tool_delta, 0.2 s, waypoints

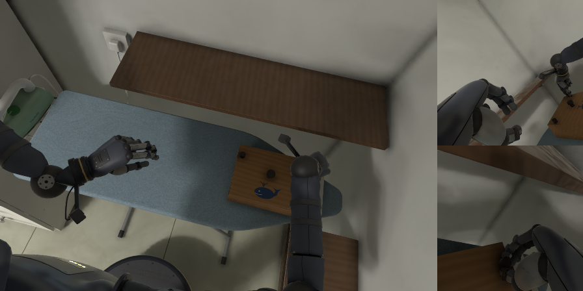R 337 871 384, -5 100 8, 85 -1 53, 10, tips 15 32 124, 24 60 125, 6 56 124, -10 43 56, -22 42 51. L -133 684 317, 66 67 34, -59 74 -31, 24, tips 15 -27 124, 23 -67 125, 7 -66 125, -10 -40 66, -21 -39 60. Base. Camera 1833, 6 88 47, 100 -7 0

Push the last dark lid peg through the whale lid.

R500500503501499500490t504525490i497482492m500495499r500500500l501500500 L500499501500500500499t500501500i500499500m500500500r500500500l500500500 B500500500
